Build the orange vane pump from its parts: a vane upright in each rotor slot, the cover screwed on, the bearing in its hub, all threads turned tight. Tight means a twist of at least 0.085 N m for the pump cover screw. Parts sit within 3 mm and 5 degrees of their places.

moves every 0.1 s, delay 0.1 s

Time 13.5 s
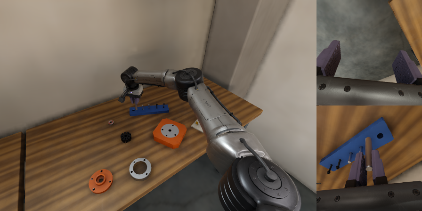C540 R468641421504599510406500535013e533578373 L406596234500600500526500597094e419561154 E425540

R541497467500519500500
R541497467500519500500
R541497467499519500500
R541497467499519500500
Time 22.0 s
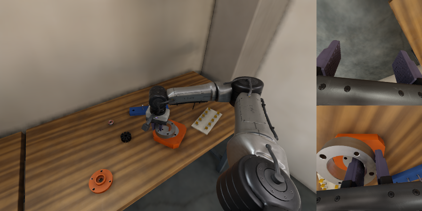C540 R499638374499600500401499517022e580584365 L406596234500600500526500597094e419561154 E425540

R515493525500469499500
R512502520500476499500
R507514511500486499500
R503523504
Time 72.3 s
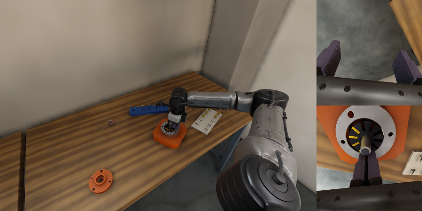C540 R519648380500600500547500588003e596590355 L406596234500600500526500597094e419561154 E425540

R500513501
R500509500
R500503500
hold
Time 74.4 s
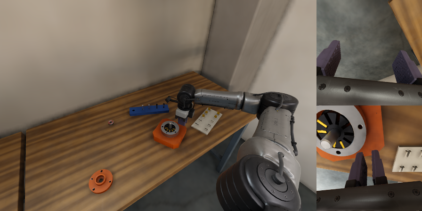C540 R534648391500600500552500585013e604592348 L406596234500600500526500597094e419561154 E425540

R547509534500506500500e511502489
R547509534500506500500e508501492
R548509533501506499500e505501495
R546509532501506499500e502502498
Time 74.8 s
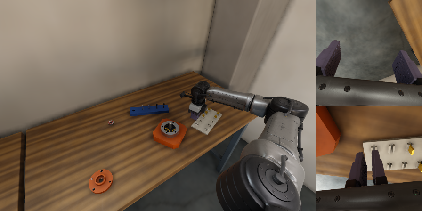C540 R553652404500600499559501580016e607593344 L406596234500600500526500597094e419561154 E425540

R536507526501505500500e500502500
R525505519501504500500e498502502
R512502510
hold
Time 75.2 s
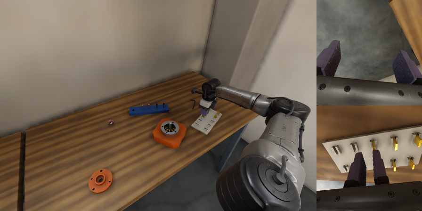C540 R567655414500600500565500576016e607593344 L406595234500600500526500597094e419561154 E425540

hold
R500500500500500500500
hold
R500501500
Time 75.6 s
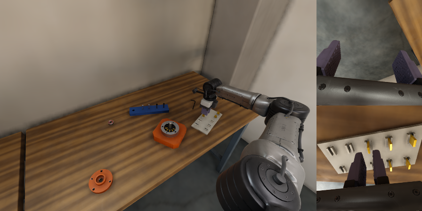C540 R567655414500600500565500576016e607593344 L406595234500600500526500597094e419561154 E425540

R500507500
R500513500
R500514500
R500510500
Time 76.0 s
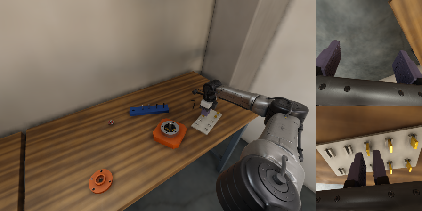C540 R567658414500600500565500576016e606594345 L406595234500600500526500597094e419561154 E425540

R500506500
hold
hold
R500500500500500500484
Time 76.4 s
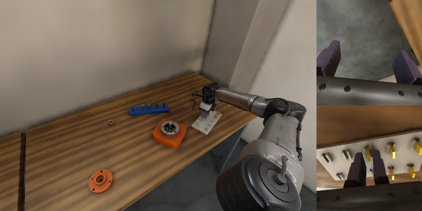C540 R567660414500600500565500576016e606595345 L406595234500600500526500597094e419561154 E425540

hold
hold
hold
hold
hold
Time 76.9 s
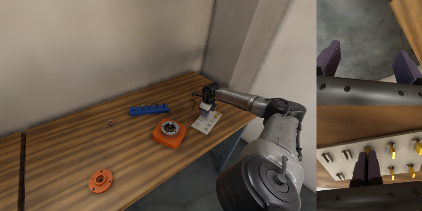C540 R567660414500600500565500576003e606595345 L406595234500600500526500597094e419561154 E425540

hold
hold
R500491500
R499483499500499500500e503497498
R491480494500495500500e503496498
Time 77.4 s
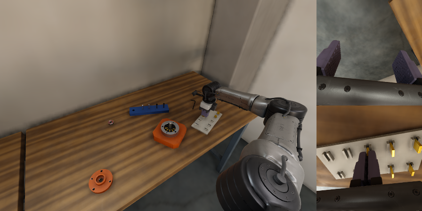C540 R567657414500600500564500577003e607594345 L406595234500600500526500597094e419561154 E425540

R481482488500490500500e502496499
R470485482500485500500e501494500
R464489478499482500500e498496503
R461491476499480500500e496495505
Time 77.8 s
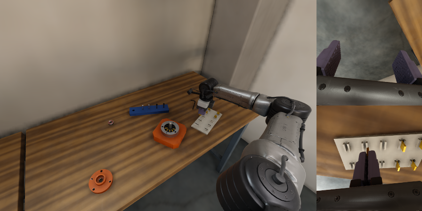C540 R557651408500600500549500587003e607592345 L406596234500600500526500597094e419561154 E425540

R460491475499480500500e494495507
R461491475500480500500e492497508
R461492476500480500500
R461492476500480500500
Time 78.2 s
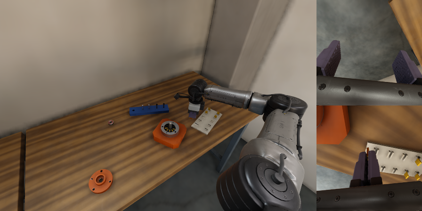C540 R540647397500600501522499598003e604590348 L406596234500600500526500597094e419561154 E425540

R461492476499480500500
R461493476499481501500e485498513
R463495477499482501500e484500513
R472501482500486500500
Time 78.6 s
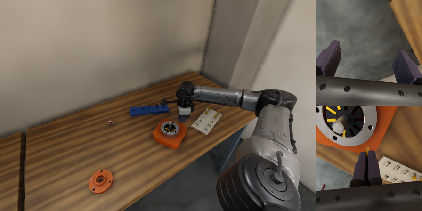C540 R524644388500600500494500600003e598589353 L406596234500600500526500597094e419561154 E425540

R483506489500491500500
R493506495
hold
R500500500500500500500
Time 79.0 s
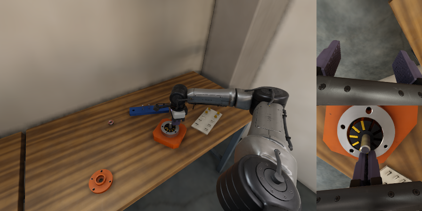C540 R520646385500600500486500599003e595588355 L406595234500600500526500597094e419561154 E425540

hold
hold
R500502500500499500500
R500504500
R500506500
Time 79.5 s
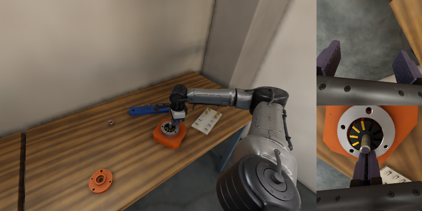C540 R520646385500600500485500599003e595588356 L406595234500600500526500597094e419561154 E425540

R499508500
R499511500
R500513500
R501509500
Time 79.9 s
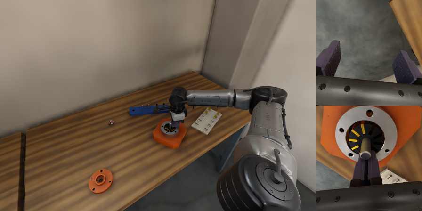C540 R520650385500600500485500599003e594588356 L406595234500600500526500597094e419561154 E425540

hold
hold
hold
R500500500500500500510
hold
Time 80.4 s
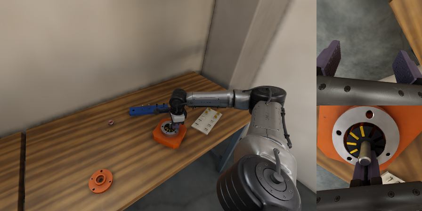C540 R520652385500600500485500599003e594587356 L406595234500600500526500597094e419561154 E425540

hold
hold
hold
hold
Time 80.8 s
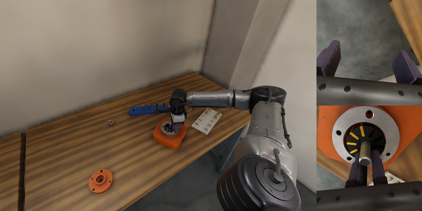C540 R520652385500600500485500599013e594587356 L406595234500600500526500597094e419561154 E425540

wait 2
R500493500
R501487501500501500500e502503498
R510486505500504500500
R521490510500508500500
